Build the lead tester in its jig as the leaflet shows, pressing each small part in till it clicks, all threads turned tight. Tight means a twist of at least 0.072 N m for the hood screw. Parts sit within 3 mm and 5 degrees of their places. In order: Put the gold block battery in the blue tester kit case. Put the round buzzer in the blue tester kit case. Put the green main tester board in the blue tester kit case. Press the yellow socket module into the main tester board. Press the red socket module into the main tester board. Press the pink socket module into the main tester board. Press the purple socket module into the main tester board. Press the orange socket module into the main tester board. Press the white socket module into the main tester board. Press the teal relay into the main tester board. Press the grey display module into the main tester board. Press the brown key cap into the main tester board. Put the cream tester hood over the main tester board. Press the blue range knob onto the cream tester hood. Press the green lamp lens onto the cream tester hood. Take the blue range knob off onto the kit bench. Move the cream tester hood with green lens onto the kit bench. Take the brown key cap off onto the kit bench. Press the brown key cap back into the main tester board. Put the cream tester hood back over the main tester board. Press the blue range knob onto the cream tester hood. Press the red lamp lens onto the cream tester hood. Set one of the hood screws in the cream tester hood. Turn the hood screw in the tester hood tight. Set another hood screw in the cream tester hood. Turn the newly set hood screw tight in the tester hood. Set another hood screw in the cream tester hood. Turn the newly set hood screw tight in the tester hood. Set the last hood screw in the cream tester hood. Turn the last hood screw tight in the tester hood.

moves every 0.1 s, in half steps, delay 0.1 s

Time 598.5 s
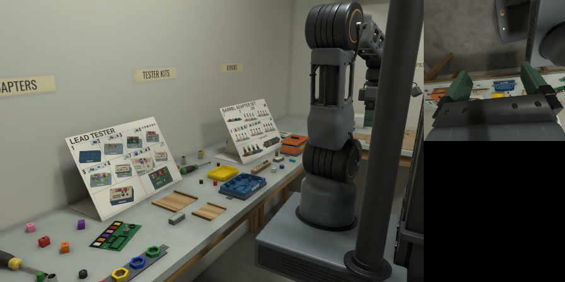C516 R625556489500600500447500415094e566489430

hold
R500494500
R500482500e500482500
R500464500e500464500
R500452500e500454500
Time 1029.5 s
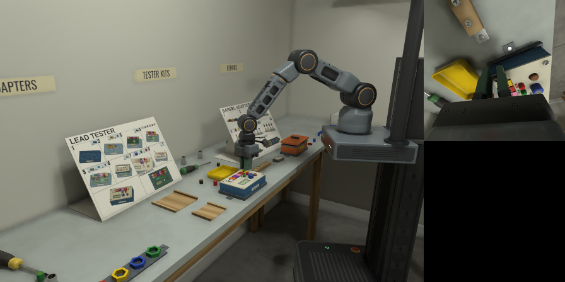C516 R536624570499600497585499447012e593512584

R486500503502384504500
R484500501500384504488
R486500499500384504500
R486500497502392504500
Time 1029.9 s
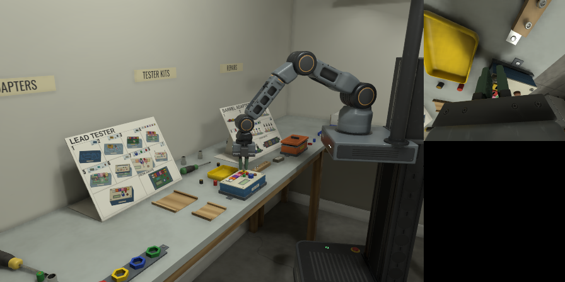C516 R533624571499600496596502529013e592514584

R492500497502432504500
hold
R498500500500496500500
hold
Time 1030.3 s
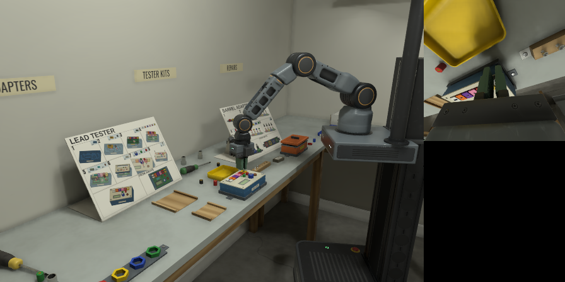C516 R532624570499600497583502556008e592515584

hold
hold
hold
R506502502498548500500
R510502503498596498500
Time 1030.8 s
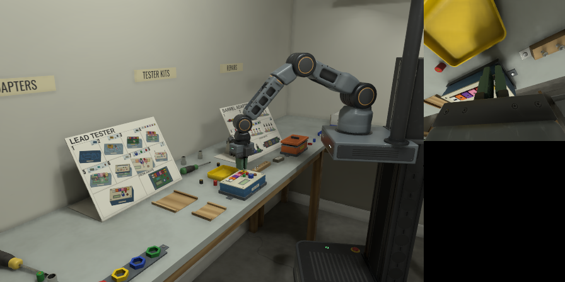C516 R532624570499600497589502546008e592515584

R514502503498614496500
R514502499498616496500
R514500497498616494500
R513500493498616494510
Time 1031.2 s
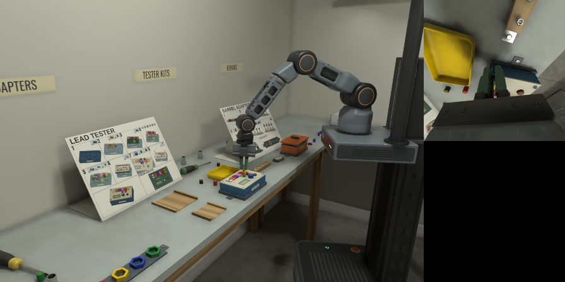C516 R535624570498600497593501464008e593513584

R511500491498616496505
R509500491498608496500
R507500492496568496500
R502500498498518498500
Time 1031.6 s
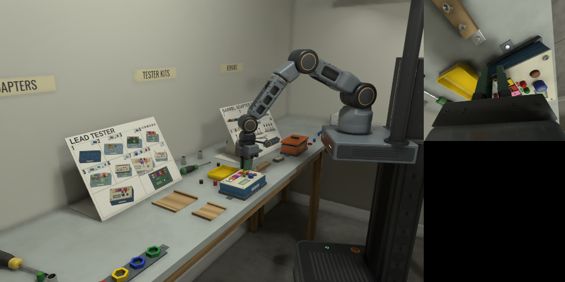C516 R537624569499600497547498412013e593512583

R498502506500456502500
R491502509502410504500
R487502509502388504500
R485500507502384502500
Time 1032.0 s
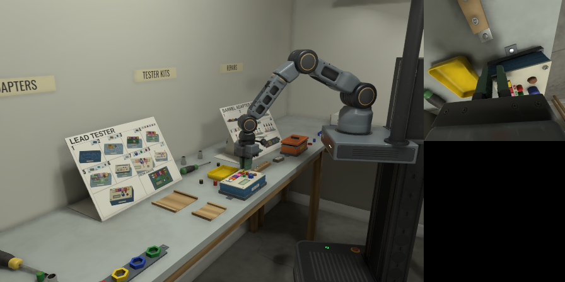C516 R536624570499600497590500456013e593512584

R486500503500384502500
R486500501500384504487
R488500499502386504500
R488500497502392504500
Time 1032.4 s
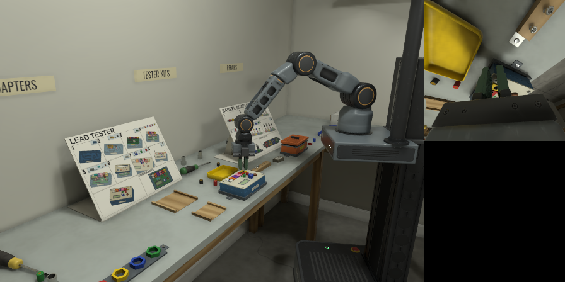C516 R533624571499600497596502529013e592514584

R492500497500430504500
hold
hold
R498500500500500500500
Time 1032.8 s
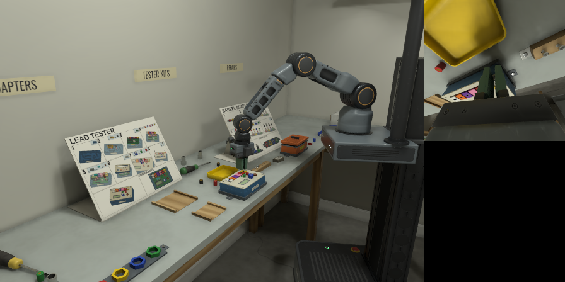C516 R532624570499600497582503557008e592515584

hold
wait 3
R504502502500548498500
R510502505500596498500
R514502503498616496500
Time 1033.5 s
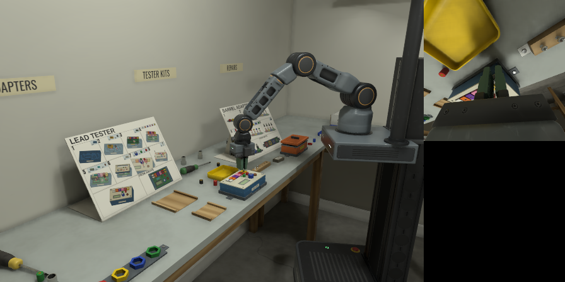C516 R533624571499600497596502526008e592514584

R514502501498616496500
R514500497498616494500
R512500495498616494510
R511500491498616496505
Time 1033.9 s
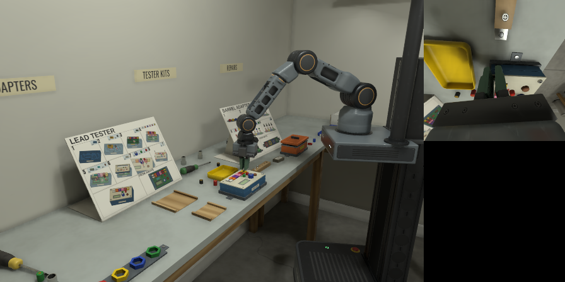C516 R536624570499600497583499445008e593512584

R509500491498608496500
R505500492498570496500
R502500498498520498500
R498502504500458502500
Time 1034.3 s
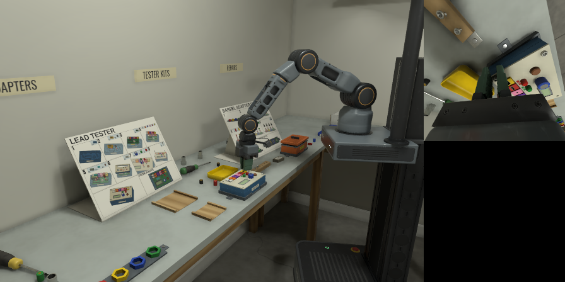C516 R537624569499600497550498413013e593512583

R493502510500410502500
R487502509500388502500
R485502507502384504500
R486502503502384506500
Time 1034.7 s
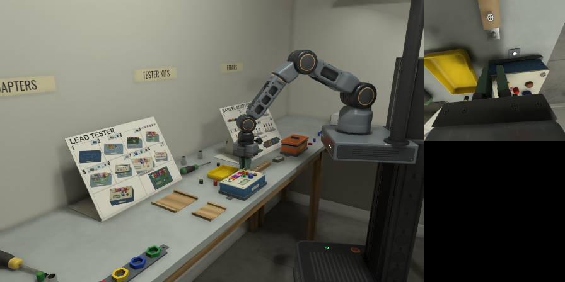C516 R535624571499600497594500465013e593513584

R486500501502384504487
R486500499500384504500
R488500497500392504500
R492500497502432502500
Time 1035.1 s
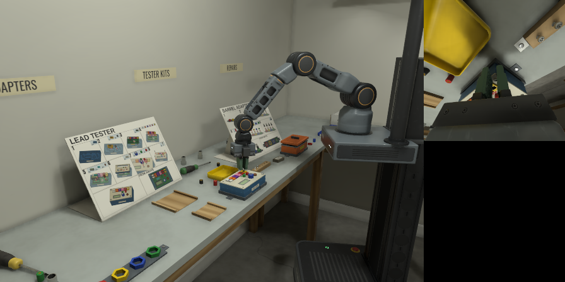C516 R532624570499600496585503552008e592515584

hold
R498502500500496500500
hold
hold
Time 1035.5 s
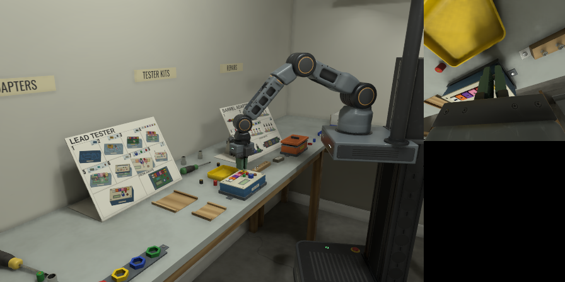C516 R532624570500600497583502556007e592515584

R504502502500548500500
R510502503500594498500
R512502503498614496500
R496500498500464500500
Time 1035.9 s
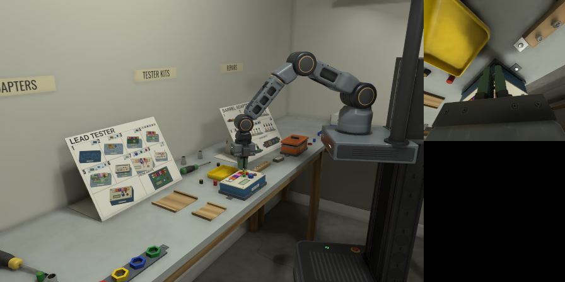C516 R534624571499600497600501506007e592514584

hold
hold
hold
R500500500500500502500
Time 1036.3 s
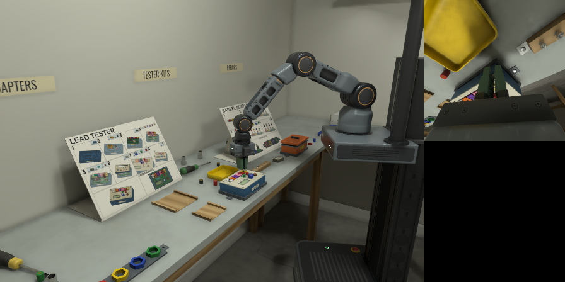C516 R533624570500600497591501541007e592515584

R500500500500512500500
R504500502500538500500
R506500502500558500500
R508500501500562498500
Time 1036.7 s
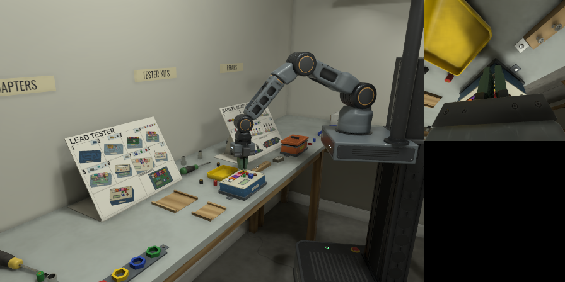C516 R534624571499600497599502514007e592514584

R506500500498554498500
R504500500498542498500
R504500500500530500500
R502500500500518500500
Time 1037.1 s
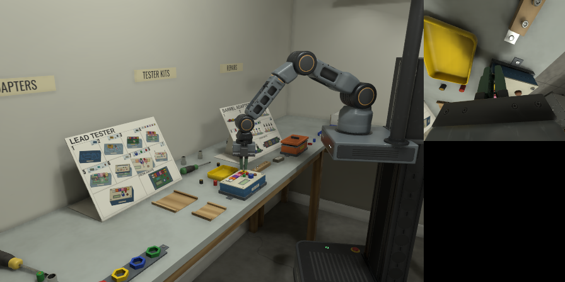C516 R535624571499600497599500487007e592513584

R502500500500510500500
hold
R500500500
hold
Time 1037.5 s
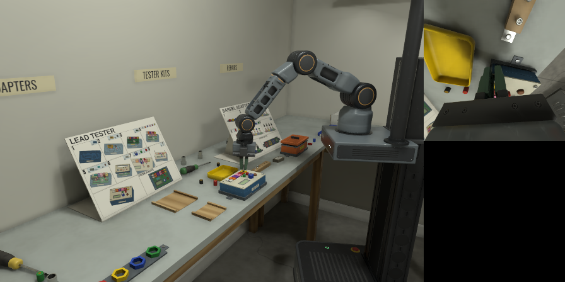C516 R535624571499600497599500483007e593513584

hold
hold
hold
R500502500
hold
hold
R500502500500500500510
R500502500500500500507
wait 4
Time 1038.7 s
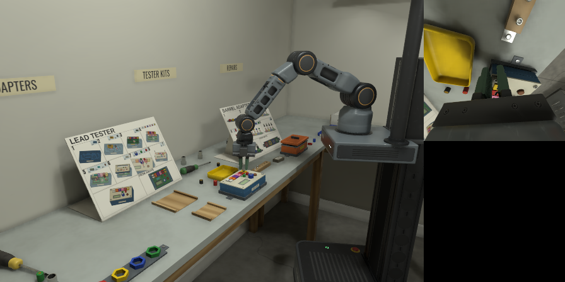C516 R535624571499600497599500483014e592513584

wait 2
R494500500500460502500
R490500499500420502500
R488500499502404502500
R488500497502410504486
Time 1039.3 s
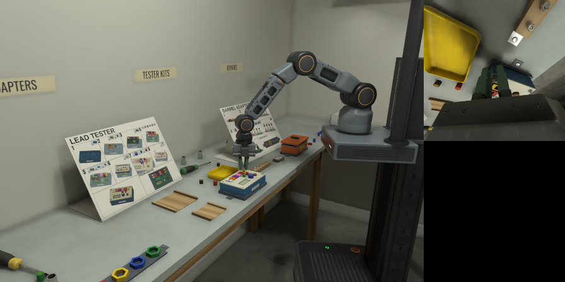C516 R533624570500600497596501529014e592514584

R492500497500442502500
hold
hold
hold
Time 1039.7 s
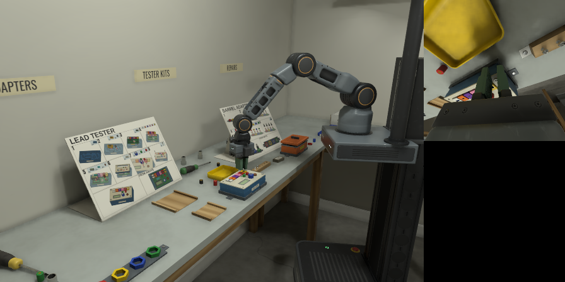C516 R532624570500600497585502552008e592515584

hold
hold
R500502500500500502500
hold
hold
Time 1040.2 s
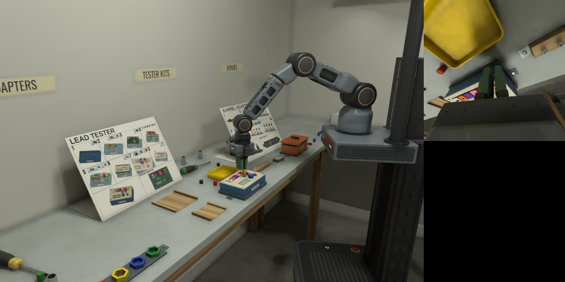C516 R532624570499600497585502552007e592515584

R504502502500544498500
R510502503498590498500
R500500500500500500500
hold
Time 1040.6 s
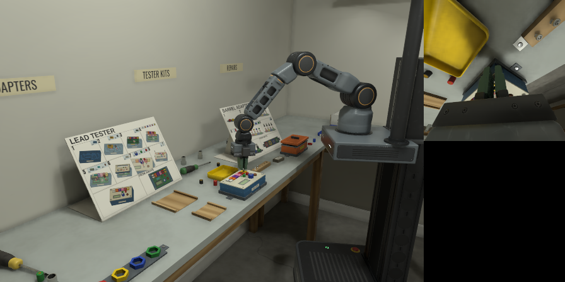C516 R533624570500600497591502541007e592514584

hold
hold
hold
R500500500500506500500
R502500500500528500500
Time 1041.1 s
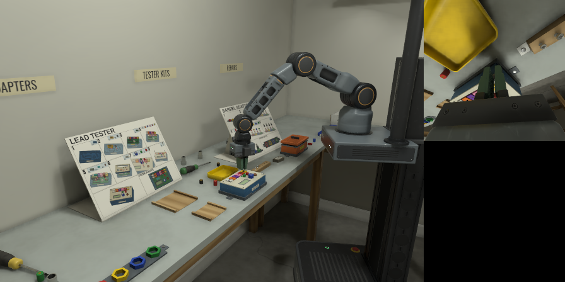C516 R533624570500600497591502542007e592515584

R506500502500552500500
R508500501500562498500
R506500500498558498500
R504500500498546498500
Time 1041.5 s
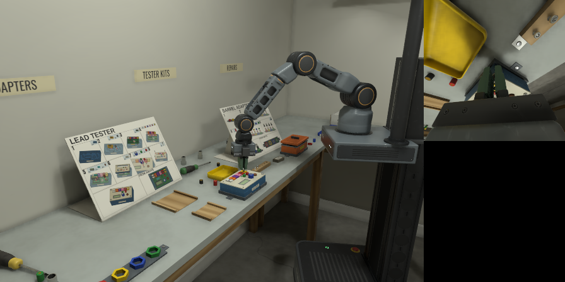C516 R534624571499600498600501508007e592514584

R504500500500534498500
R502500500500524500500
R500500500500514500500
R500500500
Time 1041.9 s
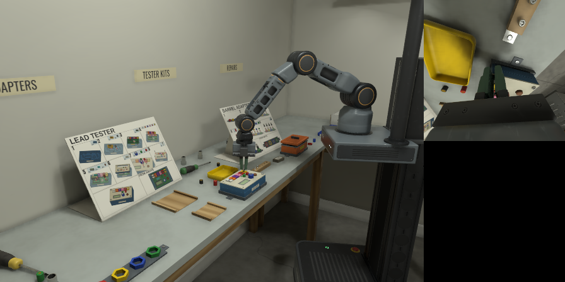C516 R535624571499600497599500485007e592513584

R500500500500502500500
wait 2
R500500500500500500510
R500500500500500500507
hold
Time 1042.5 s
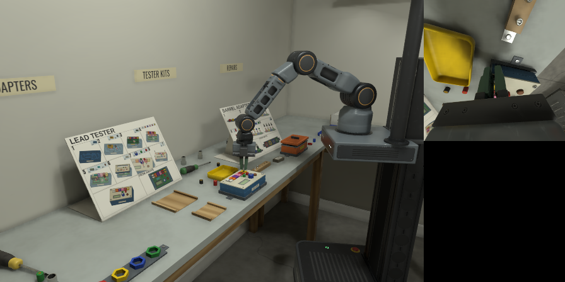C516 R535624571499600497599500484010e593513584

hold
hold
hold
hold
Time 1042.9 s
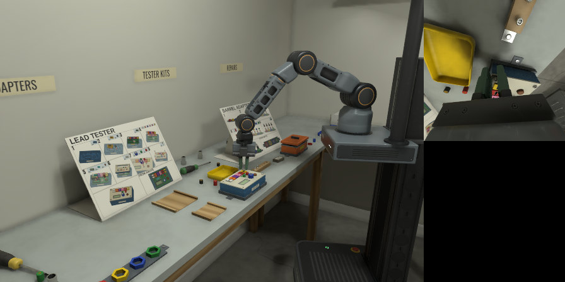C516 R535624571499600497599500484014e593513584

hold
R506478506
R515458517500502500500
R528464532500514500500
R539486543502526498500
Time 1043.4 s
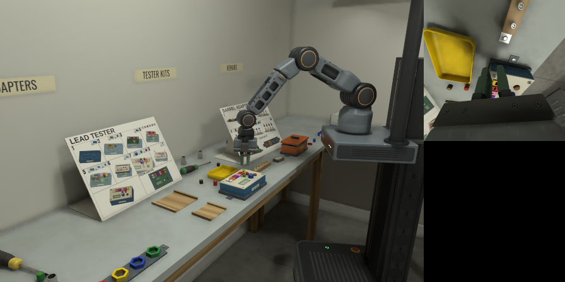C516 R539618575499600497597500477014e596507586

R541502545502532498500
R539506543502534498500
R537510541502536498500
R533512539502534500509
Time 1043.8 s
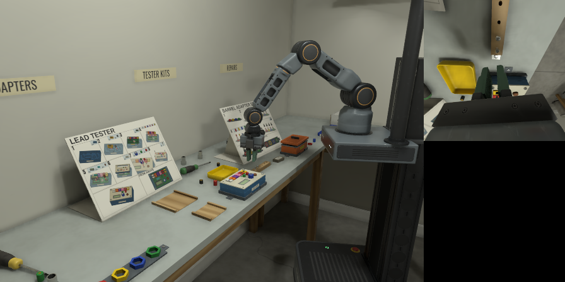C516 R546619583500600499590500456014e598502591

R531514535502530500500
R528514530502524498500
R520518524
R513522515502504500500
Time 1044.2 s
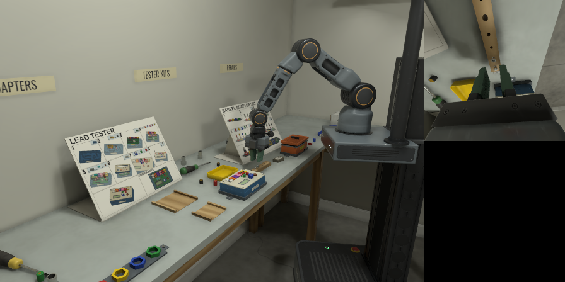C516 R552622590500600500581500442023e598502594

R506516506
R502506502500500500500
hold
hold
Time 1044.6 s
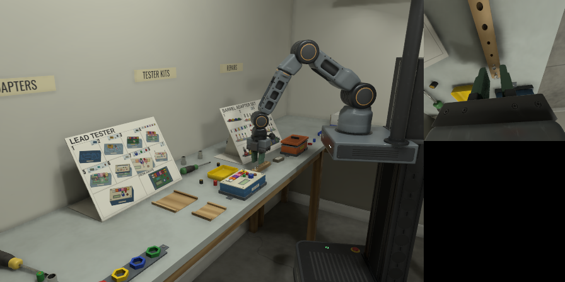C516 R553624591500600500581500441023e598503594

hold
R500512500
R500522502
R500524502500498500500
R500516500
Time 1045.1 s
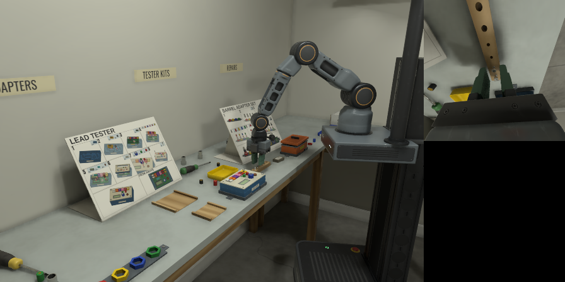C516 R553628591500600500581500442023e596505594

R500510500
hold
hold
hold
